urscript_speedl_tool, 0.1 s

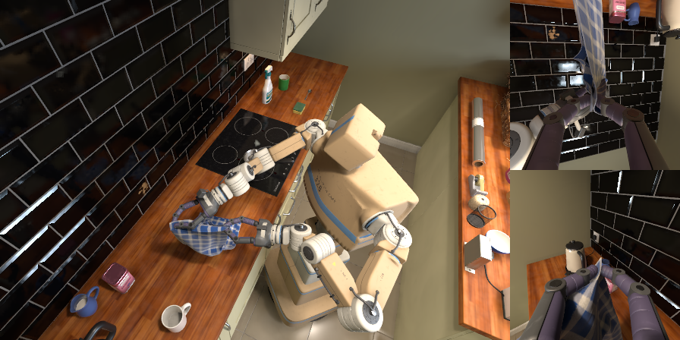R -231 820 450, -81 28 -51, -53 0 85, 0, tips 0 -3 145, 0 13 147. L -67 827 439, -97 17 20, -20 0 -98, 0, tips 0 5 147, 0 -11 148. Camera 2165, 2 77 64, 100 -3 0

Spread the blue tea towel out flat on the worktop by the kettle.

speedl(in_tool([-0.005, 0.007, 0.013, 0.00, 0.00, 0.00]), a=5) # right
rq_move(255) # right
set_thumb([0.000, 0.000, 0.000]) # right
set_index([0.000, 0.000, 0.000]) # right
speedl(in_tool([0.000, 0.000, 0.000, 0.00, 0.00, 0.00]), a=5) # left
rq_move(255) # left
set_thumb([0.000, 0.000, 0.000]) # left
set_index([0.000, 0.000, 0.000]) # left
